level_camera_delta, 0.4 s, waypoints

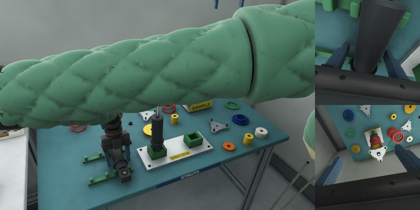R 294 179 1020, 0 100 0, -95 0 -31, 110. L -147 719 665, 10 97 -24, 92 0 40, 72. Camera 744, 1 55 83, 100 -2 0

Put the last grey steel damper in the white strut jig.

R500500500500500500500 L500501500500500500460
